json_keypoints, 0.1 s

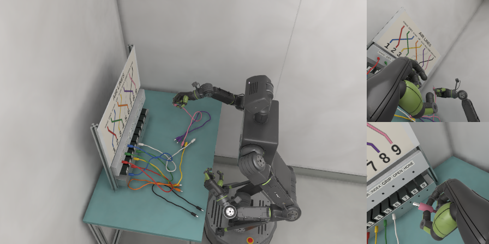R 496 -242 204, 51 69 -51, 74 -66 -15, 3, tips 17 33 106, 18 56 108, 7 45 63, -10 43 56, -22 42 51. L 209 181 250, 8 -99 9, -87 -11 -49, 17, tips 17 -25 106, 17 -69 108, 6 -44 75, -10 -40 66, -21 -39 59. Base. Camera 171 1127 1746, 13 -63 -77, -98 -18 -2
{"right": {"points": [434.7, -325.4, 265.6, 487.7, -234.9, 206.2, 504.3, -249.7, 202.7], "thumb": [17.5, 32.9, 106.4], "index": [18.5, 56.0, 108.3], "middle": [6.6, 45.0, 63.0], "ring": [-9.9, 42.9, 55.5], "little": [-21.9, 41.7, 50.8]}, "left": {"points": [199.3, 299.8, 239.0, 192.8, 178.6, 240.6, 224.7, 182.7, 258.5], "thumb": [16.7, -24.5, 106.0], "index": [17.0, -69.0, 107.8], "middle": [6.4, -43.8, 74.5], "ring": [-9.8, -40.1, 65.8], "little": [-21.4, -39.1, 59.3]}, "base": [0.0, 0.0, 0.000]}

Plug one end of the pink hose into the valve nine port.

{"right": {"points": [424.8, -349.5, 293.9, 478.9, -253.6, 244.9, 494.3, -266.0, 241.8], "thumb": [17.5, 40.0, 101.3], "index": [21.9, 42.1, 98.4], "middle": [6.6, 45.0, 63.1], "ring": [-10.1, 43.1, 55.2], "little": [-21.6, 41.7, 50.8]}, "left": {"points": [199.3, 299.6, 238.9, 192.7, 178.3, 240.5, 224.7, 182.5, 258.5], "thumb": [16.6, -24.4, 106.1], "index": [16.6, -69.0, 107.8], "middle": [6.4, -43.9, 74.8], "little": [-20.9, -39.0, 58.7]}}
